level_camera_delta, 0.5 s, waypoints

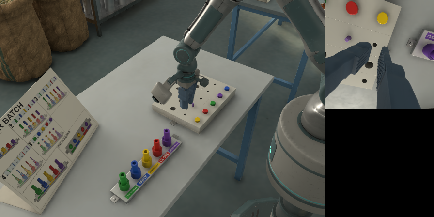R 58 829 899, -2 100 -1, -61 -2 -79, 16. Base. Camera 929, -2 68 73, 100 4 0

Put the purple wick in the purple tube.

R534520554501500499500 B501500500
